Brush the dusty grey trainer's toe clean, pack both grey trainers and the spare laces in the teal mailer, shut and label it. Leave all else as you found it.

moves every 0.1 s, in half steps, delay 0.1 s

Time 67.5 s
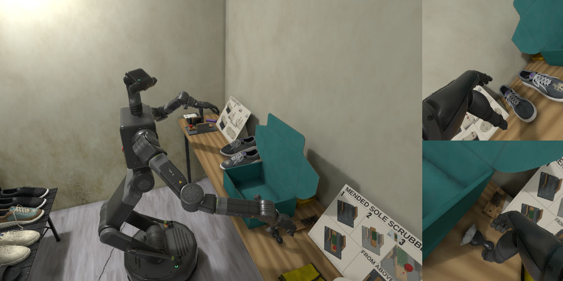C529 R577725445499600506594499535059t515510624i521584626m504584625r488585622l473583611e480667439 L496660632542590507409542505096t515512623i521394624m504394625r487393622l472396602e401670671

hold
hold
R497500501
R496504500
R495506501501502498500
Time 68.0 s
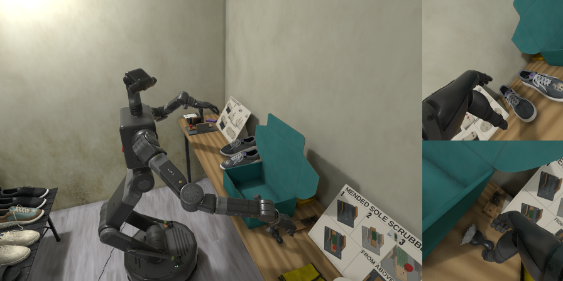C529 R577726445499600505594499535059t515510624i521584626m504584625r488585622l473583611e479667439 L496660632542590507409542505096t515512623i521394624m504394625r487393622l472396602e401670671

R495508501
R496508500500502500500
R496508500500502500500
R496508500
R497508501500502500500
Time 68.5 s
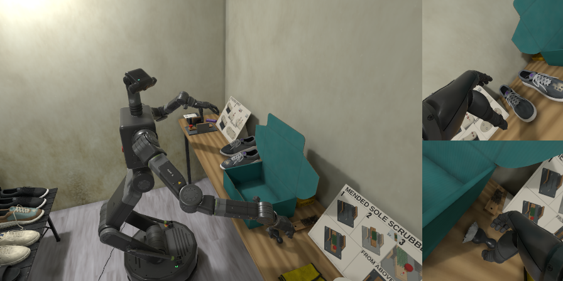C529 R576729445500600506594498533059t515510624i521584626m504584625r488585622l473583611e478668438 L496660632542590507409542505096t515512623i521394624m504394625r487393622l472396602e401670671

R499508502
R499508502
R497508501
R497508501
R499508502
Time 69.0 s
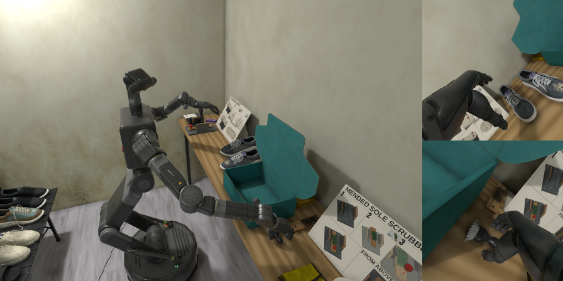C529 R576732445500600506595498532059t515510624i521584626m504584625r488585622l473583611e478669439 L496660632542590507409542505096t515512623i521394624m504394625r487393622l472396602e401670671

R499510502
R499508502
R499508502
R499508502
R497496501
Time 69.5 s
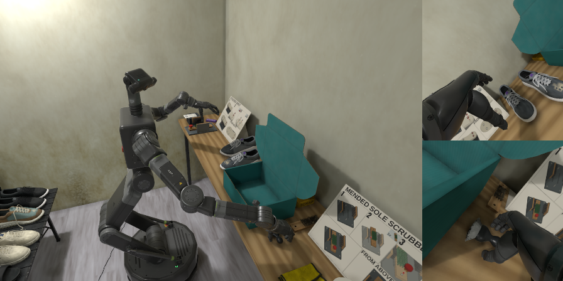C529 R576734445500600506595498532060t515509624i521584626m504584625r488585622l473583611e479670440 L495660632542590507409542505096t515512623i521394624m504394625r487393622l472396602e401670671

hold
R500498500
hold
hold
hold
R497494501498502499500t500503500i500498500m500498500r500498500l499506498
